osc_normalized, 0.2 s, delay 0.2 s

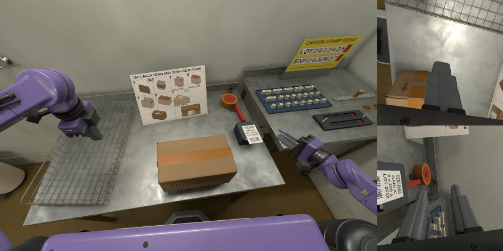R 410 -402 243, 88 40 -24, 22 10 97, 30. L 402 291 313, 0 0 -100, 100 0 0, 0. Base. Head -4 54. Camera 124 -5 732, 58 -4 -81, -7 -100 0

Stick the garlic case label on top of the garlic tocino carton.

[0.009, -0.009, -0.225, 0.000, 0.000, 0.000, 0.36, 0.000, 0.000, 0.000, 0.000, 0.000, 0.000, 1.00, 0.000, 0.000, 0.000, 0.000, 0.000]
